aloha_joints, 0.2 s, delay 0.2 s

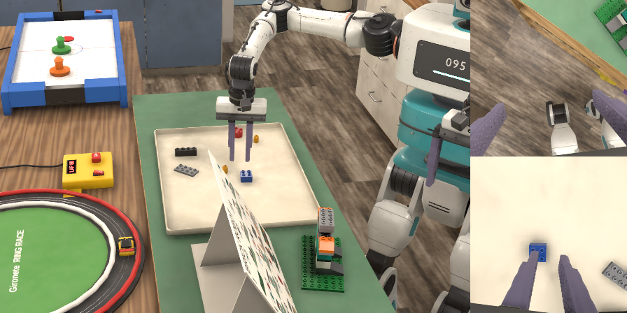R joints 61 87 -69 109 86 -82 -13, 368 -458 86, 0 0 -100, 57 -82 0, 30. L joints 107 39 -89 108 -74 97 -111, 414 151 253, 0 0 -100, 0 -100 0, 128. Torso joints 330. Base. Camera 1664 483 1042, -69 -51 -51, -60 80 2
[1.863, 0.689, -1.549, 1.879, -1.291, 1.697, -1.929, 1.00, 1.058, 1.522, -1.202, 1.901, 1.503, -1.438, -0.230, 0.24, 0.330, 0.000, 0.000, 0.000]

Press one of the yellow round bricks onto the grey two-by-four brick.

[1.864, 0.688, -1.549, 1.879, -1.291, 1.697, -1.929, 1.00, 0.995, 1.577, -1.235, 1.777, 1.518, -1.332, -0.410, 0.24, 0.330, 0.000, 0.000, 0.000]
